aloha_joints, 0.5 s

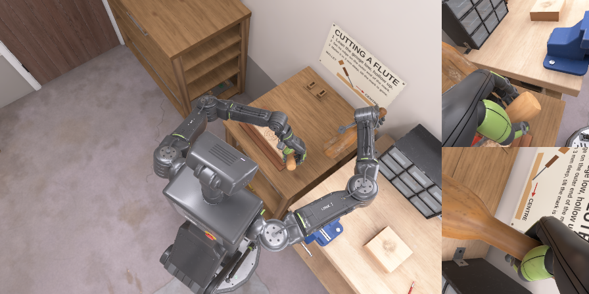R joints 99 32 -103 59 68 -58 -21, 708 -330 1078, 21 -67 -71, 77 57 -30, 0, tips 14 47 120, 21 44 123, 4 43 121, -12 47 122, -27 47 108. L joints 72 13 -75 94 80 -66 20, 401 -122 1009, -32 -8 -95, -45 89 8, 32, tips 15 -21 124, 21 -69 125, 4 -68 125, -13 -63 121, -27 -65 109. Torso joints 479. Base. Camera -173 -203 2278, 33 26 -91, 59 -81 -2
[1.256, 0.221, -1.302, 1.643, 1.390, -1.152, 0.353, 0.34, 0.015, -0.021, 0.124, 0.021, -0.069, 0.125, 0.004, -0.068, 0.125, -0.013, -0.063, 0.121, -0.027, -0.065, 0.109, 1.722, 0.564, -1.793, 1.027, 1.194, -1.012, -0.362, 0.00, 0.014, 0.047, 0.120, 0.021, 0.044, 0.123, 0.004, 0.043, 0.121, -0.012, 0.047, 0.122, -0.027, 0.047, 0.108, 0.479, 0.000, 0.000, 0.000]

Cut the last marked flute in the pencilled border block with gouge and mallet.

[1.265, 0.111, -1.349, 1.531, 1.483, -1.210, -0.048, 0.18, 0.017, -0.058, 0.111, 0.020, -0.047, 0.118, 0.004, -0.058, 0.122, -0.012, -0.059, 0.119, -0.027, -0.065, 0.109, 1.757, 0.660, -1.939, 1.432, 0.739, -1.098, 0.218, 0.00, 0.027, 0.080, 0.099, 0.017, 0.011, 0.099, 0.005, 0.036, 0.117, -0.012, 0.047, 0.122, -0.027, 0.047, 0.108, 0.478, 0.000, 0.000, 0.000]
